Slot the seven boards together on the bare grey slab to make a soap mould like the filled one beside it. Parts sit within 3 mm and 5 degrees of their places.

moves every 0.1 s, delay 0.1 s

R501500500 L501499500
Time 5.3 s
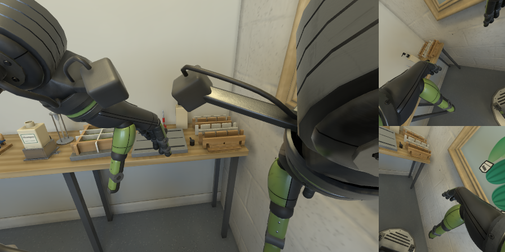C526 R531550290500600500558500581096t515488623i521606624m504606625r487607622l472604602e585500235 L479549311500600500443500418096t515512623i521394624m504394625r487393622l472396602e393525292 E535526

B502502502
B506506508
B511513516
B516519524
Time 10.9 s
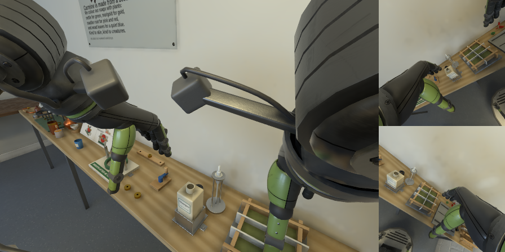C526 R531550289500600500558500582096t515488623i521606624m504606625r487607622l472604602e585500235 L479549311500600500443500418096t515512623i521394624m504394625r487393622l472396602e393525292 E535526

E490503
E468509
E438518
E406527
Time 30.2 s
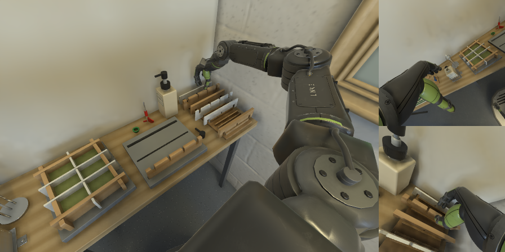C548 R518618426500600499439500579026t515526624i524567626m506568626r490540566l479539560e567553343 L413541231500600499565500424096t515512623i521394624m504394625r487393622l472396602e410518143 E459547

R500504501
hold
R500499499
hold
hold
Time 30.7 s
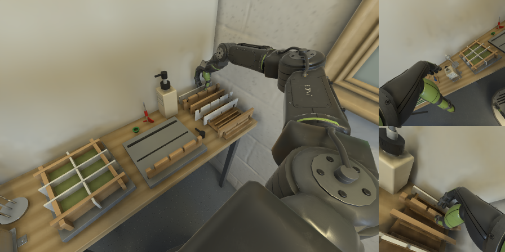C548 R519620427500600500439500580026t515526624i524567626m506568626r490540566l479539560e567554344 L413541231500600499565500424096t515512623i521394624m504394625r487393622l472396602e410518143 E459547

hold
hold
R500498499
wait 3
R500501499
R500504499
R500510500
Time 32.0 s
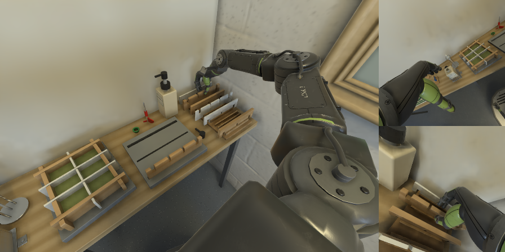C548 R519628427500600500439500580024t515527624i524566626m506567626r490540566l479539560e565556344 L413541231500600499565500424096t515512623i521394624m504394625r487393622l472396602e410518143 E459547

R500506499t500505500i500493500m500494500
Rt500504500i500492499m500494499
R500500499t500504500i500493500m500494500
Rt500504500i500493500m500494500
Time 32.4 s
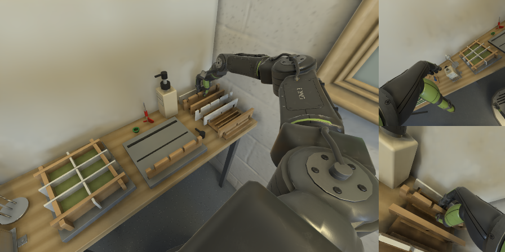C548 R519630427500600500439500580010t515532625i524557626m507558625r490540566l479539560e564557344 L413541231500600499565500424096t515512623i521394624m504394625r487393622l472396602e410518143 E459547

Rt500500499i500499499m500495500
Rt500504499i499496498m500499499
Rt501509497i499495497m499498498r500500498l500500499
Rt501514496i498493498m499497498r500500497l500500497
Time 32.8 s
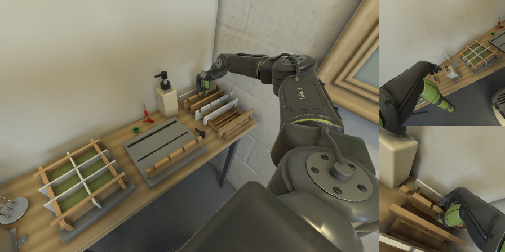C548 R519630427500600500439500580009t515532625i524555626m506556625r490540566l479539560e565557344 L413541231500600499565500424096t515512623i521394624m504394625r487393622l472396602e410518143 E459547

R500496499t501514496m500496498l501500497
R500491499i498492498r500500497
R500481500m500495497r500500497l501501497
R500472499t501512497
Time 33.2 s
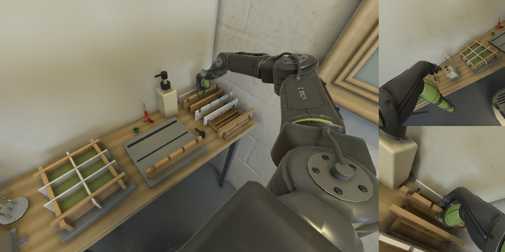C548 R519626427500600500439500580007t515533624i524556626m507556625r490540562l479539556e566556344 L413541231500600499565499424096t515512623i521394624m504394625r487393622l472396602e410518143 E459547

R500463498m499495498r500500497l500500498
R500460495r500500497l500500498
R500467486500500499500
R500476476499500499500
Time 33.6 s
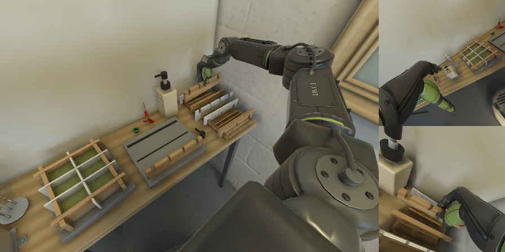C548 R519611424500600500440500580007t514533625i524555626m506557625r491540559l479540553e571550342 L413541231500600499565499424096t515512623i521394624m504394625r487393622l472396602e410518143 E459547

R500487464499500499500r499501498l500501498
R499495455498500498500
R494498453498500498500
R486499455497500498500r500501499l500501499
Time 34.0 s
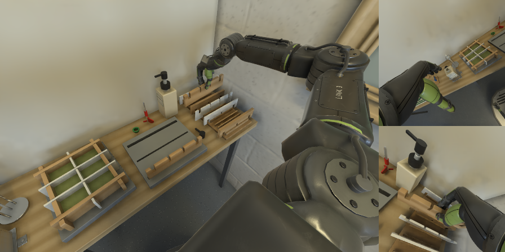C548 R518608407502600498440503580007t514533625i524555626m506556625r490541557l479541551e583550335 L413541231500600499565500424096t515512623i521394624m504394625r487393622l472396602e410518143 E459547

R476501459496500497500e501496498
R467501464496500497500
R463500466496500497500t502512496r500502499
R461501466496500497500
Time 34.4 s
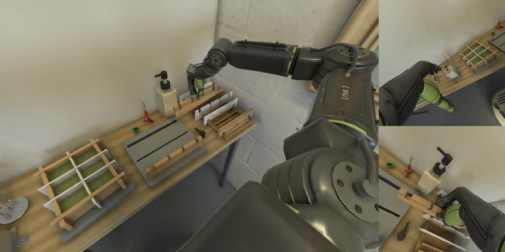C548 R505609390507600493440510580007t514533625i524555626m506556625r490542556l478541551e581548336 L413541231500600499565500424096t515512623i521394624m504394625r487393622l472396602e410518143 E459547

R461501467496500497500
R462501466496499497500e472491514
R462501467496499496500e468489514
R462501469496500496500e466489513
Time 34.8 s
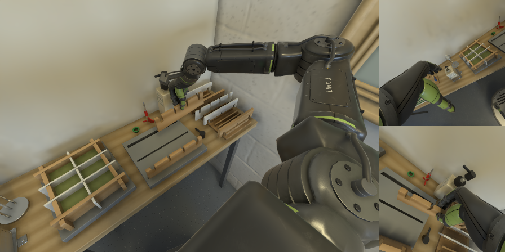C548 R488610376512598487440518578007t515533624i524555626m506556625r490543556l478541551e569544342 L413541231500600499565500424096t515512623i521394624m504394625r487393622l472396602e410518143 E459547

R461501475495500497500
R460501485495500497500
R460503498495500496500
R461506508496500497500
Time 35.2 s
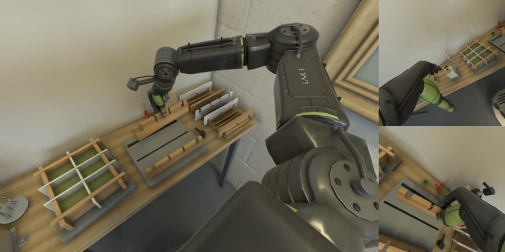C548 R471611369517596480442526577007t515533624i524555626m506556625r490543556l478541551e551541348 L413540231500600499565500424096t515512623i521394624m504394625r487393622l472396602e410517143 E459547

R471512510497500498500
R483518507498500499500
R493522504
R499521501e493507501
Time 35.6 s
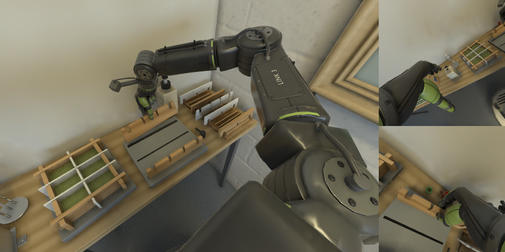C548 R462618373520595477443531576007t515533624i524555626m506556625r490543556l478541551e539545349 L413541231500600499565499424096t515512623i521394624m504394625r487393622l472396602e410518143 E459547

R501515500
R501507500
hold
R501500499
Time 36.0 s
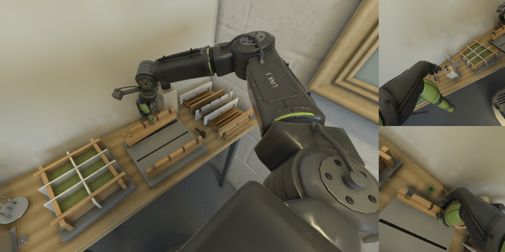C548 R462623373519595477442530576007t515533624i524555626m506556625r490543556l478541551e538546349 L413541231500600499565499424096t515512623i521394624m504394625r487393622l472396602e410518143 E459547

hold
hold
R501498500
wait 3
Rt503512497i498492497
hold
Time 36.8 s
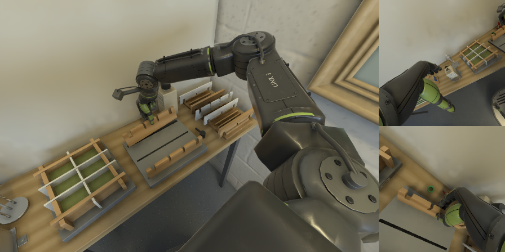C548 R462623373519595477442530576007t515533624i524555626m506556625r490543556l478541551e538546349 L413541231500600499565499424096t515512623i521394624m504394625r487393622l472396602e410518143 E459547

R501499500
hold
hold
hold
R501502502499503501500
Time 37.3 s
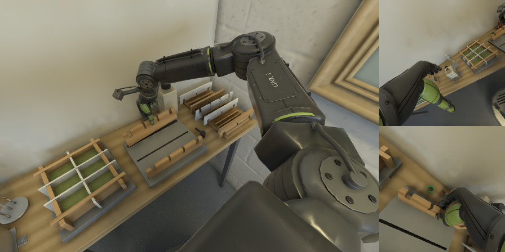C548 R462623373519595477442530576007t515533625i524555626m506556625r490543556l478541551e538546349 L413541231500600499565499424096t515512623i521394624m504394625r487393622l472396602e410518143 E459547

R501505504498506502500
R500506503
R500505501
R500503500500500500500
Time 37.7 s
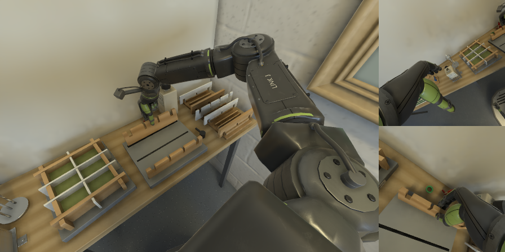C548 R462626374516595474446531579007t515533625i524555626m506556625r490543556l478541551e538548349 L413541231500600499565499424096t515512623i521394624m504394625r487393622l472396602e410518143 E459547

R501502499
R501502499
R501503500
R500502500
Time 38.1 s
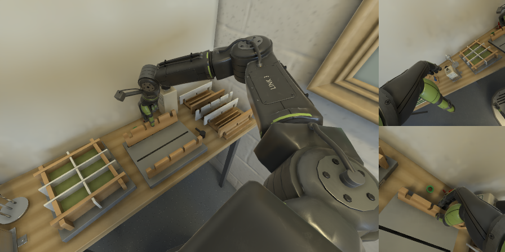C548 R462628374516595474446531579007t515533625i524555626m506556625r490543556l478541551e538549349 L413541231500600499565499424096t515512623i521394624m504394625r487393622l472396602e410518143 E459547

R499500500
R498500500499500501500
R498499500500500501500
R500499499503500502500
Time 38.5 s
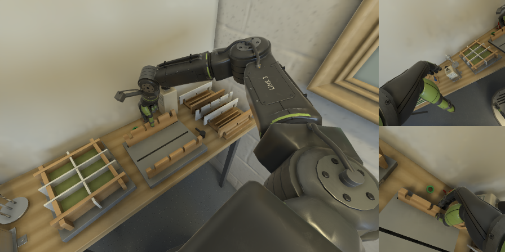C548 R462628374516595473446531578007t515533625i524555626m506556625r490543556l478541551e537549349 L413541231500600499565500424096t515512623i521394624m504394625r487393622l472396602e410518143 E459547

R501499496505500504500
R504499494508500507500
R506500493511500509500
R508501493512500510500e521502499
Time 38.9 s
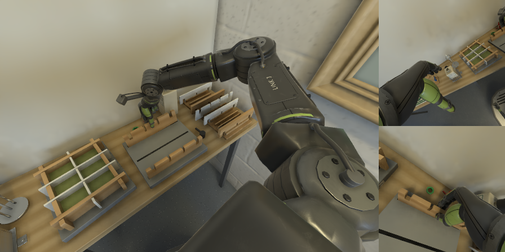C548 R462628373509598483444519581007t515533625i524555626m506556625r490543556l478541551e544549349 L413541231500600499565499424096t515512623i521394624m504394625r487393622l472396602e410518143 E459547

R508502493512500509500e521502498
R505501496507500506500
R503501498502500502500
R501500500
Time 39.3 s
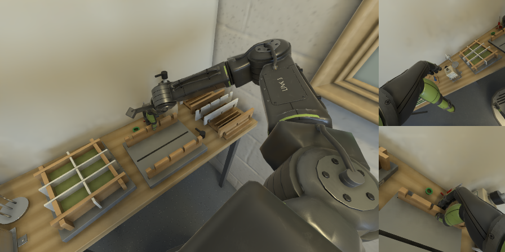C548 R464629371498600497443502582007t515533625i524555626m506556625r490543556l478541551e550550349 L413540231500600500565500424096t515512623i521394624m504394625r487393622l472396602e410518143 E459547

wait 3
Rt501507498i499497499m500498499
Rt499500500i500499500m500499500
Rt500498500i500502500m500502500
Rt500496500i500504500m500504500
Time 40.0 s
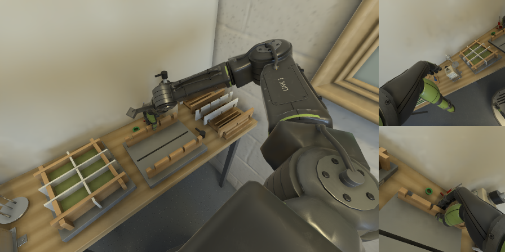C548 R464629371498600497443502582010t515531625i524556626m506556625r490543556l478541551e550550349 L413541231500600499565500424096t515512623i521394624m504394625r487393622l472396602e410518143 E459547

Rt500491499i501514499m500511499r500499502l500499501
Rt500493499i500513499m500510500r500496503l500498505
Rt500498499i500508499r500499505l500499504
Rt500501500r500499504
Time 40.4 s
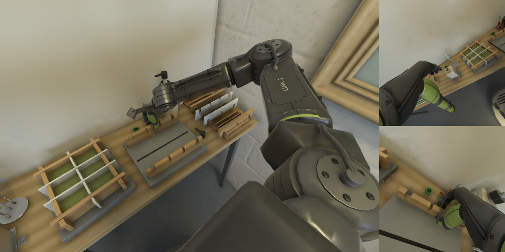C548 R464629371498600497443502582028t515524624i524568625m506567625r490540559l478540554e549550348 L413541231500600499565500424096t515512623i521394624m504394625r487393622l472396602e410518143 E459547

Rt500502500i500499500r500501505l501499504
Rr500499505l501499504
Rl501499504
Rr500500502
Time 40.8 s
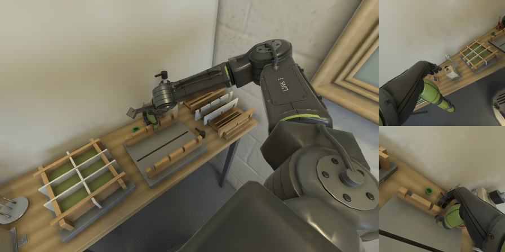C548 R464629371498600497443502582026t515526624i524567625m506568625r490540565l479539559e549550348 L413541231500600499565500424096t515512623i521394624m504394625r487393622l472396602e410518143 E459547

Rr500500501
R500496500
R500492500
R501484500
R501476499
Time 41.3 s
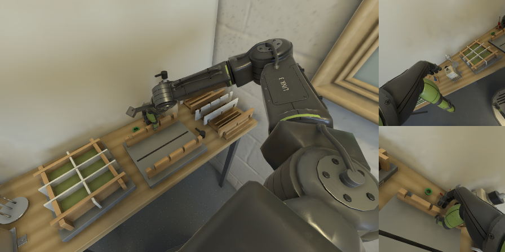C548 R464627371498600496443502582026t515526624i524567625m506568625r490540566l479539560e550549348 L413541231500600499565499424096t515512623i521394624m504394625r487393622l472396602e410518143 E459547

R504471498t500502500i500499500m500499500
R512473498t501507499i499497499m500497499r500500498l500501498
R522480496t500501500i500499500m500499500r499500500l500501500
R534489496501500500500t500504499i500498500m500498499r500500499l500500499e533497491
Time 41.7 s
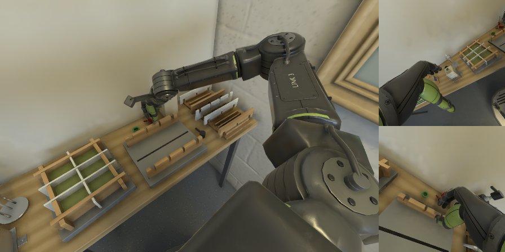C548 R467616371498600497443502582021t516530624i523566625m506566625r490540565l479539559e558545347 L413541231500600499565499424096t515512623i521394624m504394625r487393622l472396602e410518143 E459547

R542495501501499500500t500499500i500501500m500500501r500500501l500500501
R544498510t500504500i500499500m500498500r500500499l500500499
R543501519500499499500t500497501i500501501m500501501r500500501l500500501
R540500527t500501500i500498500m500499499
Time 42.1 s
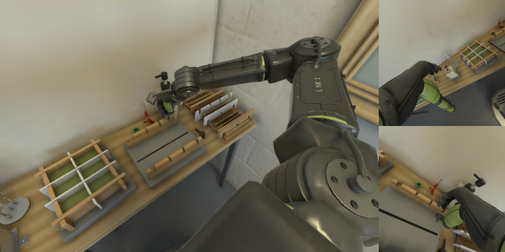C548 R485615373498600498442501582019t515531624i524565625m506565625r490540565l478539559e575548340 L413542231500600499565499424096t515512623i521394624m504394625r487393622l472396602e409518143 E459547

R539499531501499499500t500498500i500499500m501500500
R539499531t500499500m500499500
R540499531
R539499531
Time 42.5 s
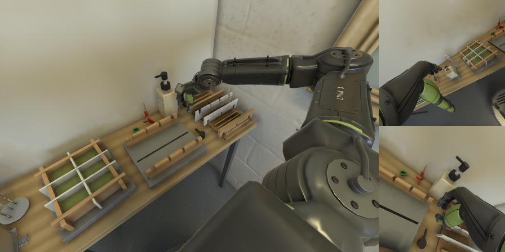C548 R503615386499600498441501581020t515529624i524564625m506565625r490540566l478539560e585551333 L413541231500600500565500424096t515512623i521394624m504394625r487393622l472396602e409518143 E459547

R539499531501499500500
R539499531m500501500
R538500530501499499500
R536500529
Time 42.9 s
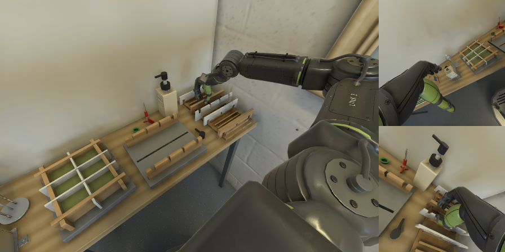C548 R521615399499600499441500580020t515529624i524565625m506565625r490540566l478539560e590552330 L413541231500600500565500424096t515512623i521394624m504394625r487393622l472396602e409518143 E459547

R530503524501499499500
R521508517
R512509510
R504507503
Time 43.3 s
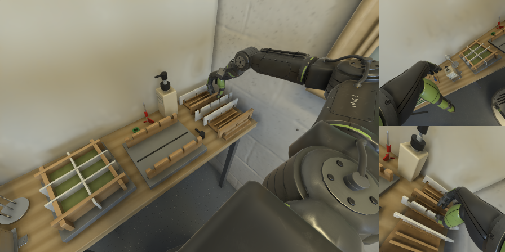C548 R533618408500600500440500580021t515529624i524565625m506565625r490540566l478539560e589553330 L413541231500600499565500424096t515512623i521394624m504394625r487393622l472396602e409518143 E459547

R500504500
R498501499
R499500499
hold
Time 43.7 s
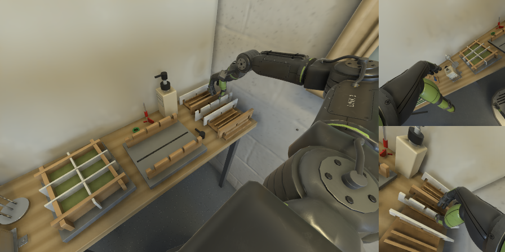C548 R533620409500600500440500580021t515529624i524565625m506565625r490540566l478539560e589553330 L413541231500600499565500424096t515512623i521394624m504394625r487393622l472396602e409518143 E459547

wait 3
R498499499
hold
R498499500
hold
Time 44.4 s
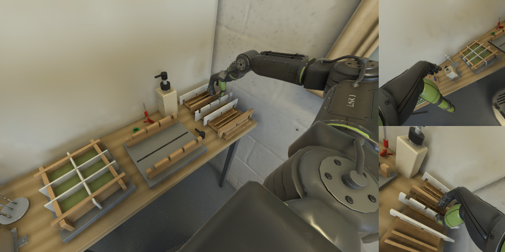C548 R533620409500600500440500580021t515529624i524565625m506565625r490540566l478539560e589553330 L413541231500600499565500424096t515512623i521394624m504394625r487393622l472396602e409518143 E459547

hold
R499499499
R499501499
R499503500
R498508500
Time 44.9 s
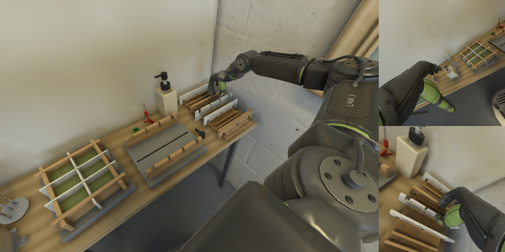C548 R533620409500600500440500580021t515529624i524565625m506565625r490540566l478539560e589553331 L413541231500600499565500424096t515512623i521394624m504394625r487393622l472396602e409518143 E459547

R498513500
R498517500
R499518500
R499514500t500504500i500496500m500495500
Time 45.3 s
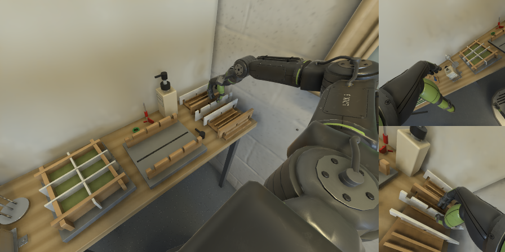C548 R532627409500600500440500580021t515529624i524565625m506565625r490540566l478539560e587554332 L413541231500600499565500424096t515512623i521394624m504394625r487393622l472396602e409518143 E459547

R499509500
R500505500i500496500m500495500
Rt500503500i500495500m500495500
Rt500503500m500495500
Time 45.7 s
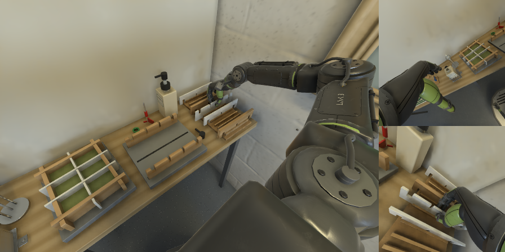C548 R532631409500600500440500580012t515533624i524560625m506560625r490540566l478539560e586554333 L413541231500600499565500424096t515512623i521394624m504394625r487393622l472396602e409518143 E459547

Ri500495500m500495500
Rt500503500i500495500m500495500
Rt499503500i500495500m500495500
Rt499500500m500499500
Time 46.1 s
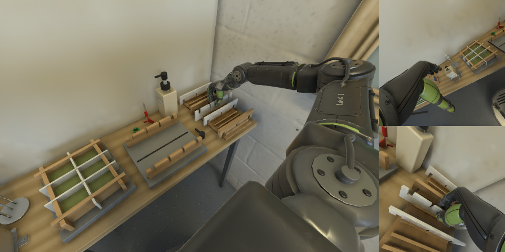C548 R532631409500600500440500580004t515535624i524555626m506554626r490540566l478539560e586554333 L413541231500600499565500424096t515512623i521394624m504394625r487393622l472396602e409518143 E459547

R499497499t500504499i499499499m500499499
R499495499t501509497i499498498m500497498r500500497l501500497
R500487500t501512496i499497498m500496497
R500476500i499496498r500500497
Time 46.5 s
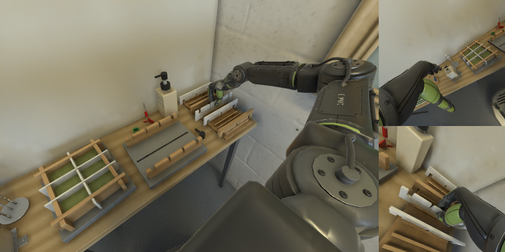C548 R532629409500600500440500580002t515536624i523554625m506554625r490540564l479539558e587554332 L413541231500600499565500424096t515512623i521394624m504394625r487393622l472396602e409518143 E459547

R499467499i499494498m499494497r500500497l501501497
R498461497
R493464493499500499500r500500497
R484473486498500498500t501510497r500500497l500500498
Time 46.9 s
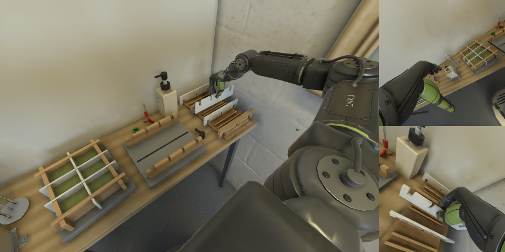C548 R532615408500600500440500580002t515537624i524554625m506553625r490540561l479540555e590553330 L413541231500600499565500424096t515512623i521394624m504394625r487393622l472396602e409518143 E459547

R474484478496500496500
R466494472494500495500m500495498r500501497l500500498
R461500468494500495500
R461502466493500494500e482493512
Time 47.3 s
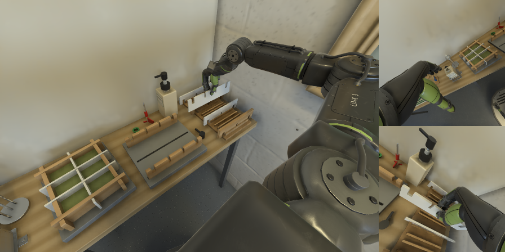C548 R520610398506600493440509580002t515537624i524553625m506553625r490541558l479540553e586551333 L413541231500600499565500424096t515512623i521394624m504394625r487393622l472396602e409518143 E459547

R461502465493500494500i499495499r499501499l500501499e479490514
R460501466493500495500
R461501466493500495500
R461501465493499494500r500502499l500501499
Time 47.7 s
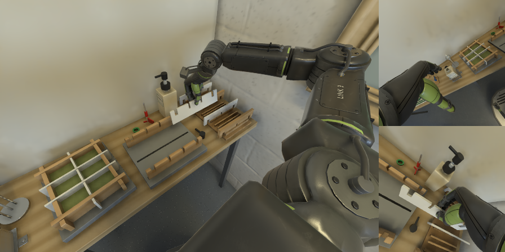C548 R503611383514598483442522578002t515537624i524553626m506553625r490542557l478541552e576548339 L413541231500600499565500424096t515512623i521394624m504394625r487393622l472396602e410518143 E459547

R461502466493500494500
R461502466493500495500
R462502467494500495500e463491512
R464503468494500495500
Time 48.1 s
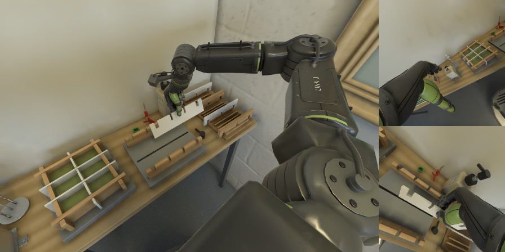C548 R486612368522594473444534575002t515537624i524553626m506553625r490543556l478542551e560545346 L413541231500600499565500424096t515512623i521394624m504394625r487393622l472396602e410518143 E459547

R470508474495500496500
R479515482496500497500
R489520490
R497523496499500500500
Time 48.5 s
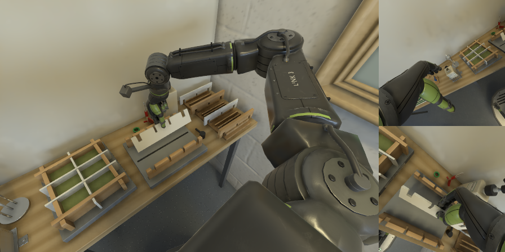C548 R475617358527590467446543572002t515537624i524553626m506553625r490543556l478542551e549546348 L413542231500600499565500424096t515512623i521394624m504394625r487393622l472396602e410518143 E459547

R500519499
R501512500
R501506500
hold
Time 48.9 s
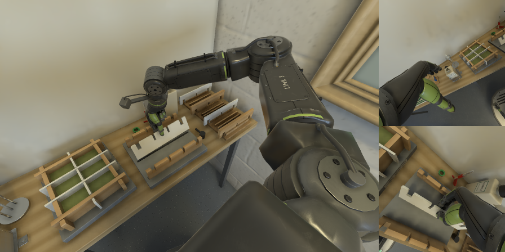C548 R474624358527590467446543572002t515537624i524553626m506553625r490543556l478542551e548549349 L413541231500600499565500424096t515512623i521394624m504394625r487393622l472396602e410518143 E459547

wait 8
R501499500
hold
hold
Rt502510497i498495498
hold
